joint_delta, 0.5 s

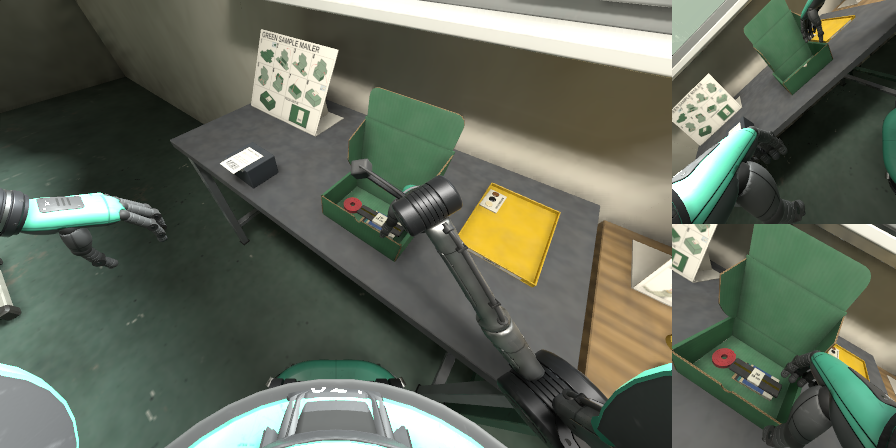R joints 17 19 -31 133 -10 -107 68, 431 -127 914, 15 16 -98, 82 -57 3, 69, tips 15 5 125, 21 89 126, 4 89 125, -13 89 122, -27 91 109. L joints -37 56 52 128 93 -76 -34, 335 364 956, -1 0 -100, -71 71 1, 66, tips 15 -6 124, 21 -88 125, 4 -88 125, -13 -89 121, -27 -91 109. Torso joints 261. Base. Head 0 47. Camera 124 0 1306, 60 0 -80, 0 -100 0

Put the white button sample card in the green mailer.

R347611729585640570434526t500484499i500515499m500515500r500516500l499512495 L500500500500500500500501t500500500i500500500m500500500r500500500 B500500500 E500500
